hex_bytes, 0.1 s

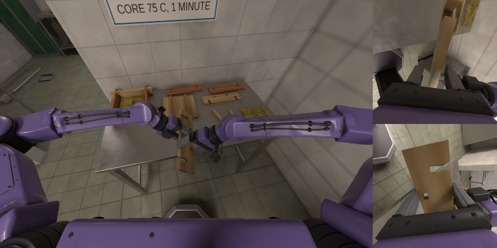R 5 465 239, -71 70 0, -70 -71 0, 80. L -3 467 300, 71 71 -1, 71 -71 1, 50. Base. Head 0 52. Camera 1495, 0 78 62, 100 0 0

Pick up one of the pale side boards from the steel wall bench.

8008008008008008004318017FB803800800800773800800800800800
